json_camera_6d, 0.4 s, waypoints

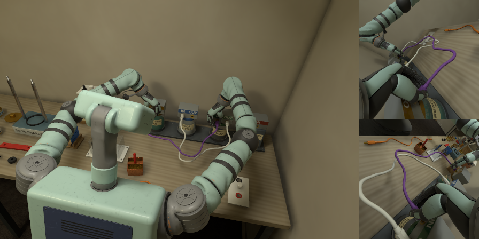R 174 21 1117, 24 75 61, -97 19 14, 10, tips 13 26 105, 20 48 106, 6 48 106. L -129 -24 1142, -3 76 65, -96 -20 19, 10, tips 12 -26 105, 20 -48 105, 6 -49 105. Base. Camera 850, 7 -78 -62
{"right": {"position": [0.174, 0.021, 1.117], "rotation": [0.014, 0.630, -0.777, -0.972, 0.192, 0.139], "gripper": 0.010, "thumb": [0.013, 0.026, 0.105], "index": [0.020, 0.048, 0.106], "middle": [0.006, 0.048, 0.106]}, "left": {"position": [-0.129, -0.024, 1.142], "rotation": [-0.272, 0.615, -0.740, -0.962, -0.199, 0.189], "gripper": 0.010, "thumb": [0.012, -0.026, 0.105], "index": [0.020, -0.048, 0.105], "middle": [0.006, -0.049, 0.105]}, "base": [0.000, 0.000, 0.000]}

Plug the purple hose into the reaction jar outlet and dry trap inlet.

{"right": {"position": [0.174, 0.017, 1.122], "rotation": [0.014, 0.630, -0.776, -0.971, 0.193, 0.139], "gripper": 0.000, "thumb": [0.014, 0.043, 0.100], "index": [0.019, 0.038, 0.103], "middle": [0.005, 0.040, 0.103]}, "left": {"position": [-0.127, -0.027, 1.147], "rotation": [-0.267, 0.620, -0.738, -0.963, -0.193, 0.186], "gripper": 0.000, "thumb": [0.012, -0.038, 0.101], "index": [0.019, -0.044, 0.104], "middle": [0.005, -0.043, 0.102]}, "base": [0.000, 0.000, 0.000]}
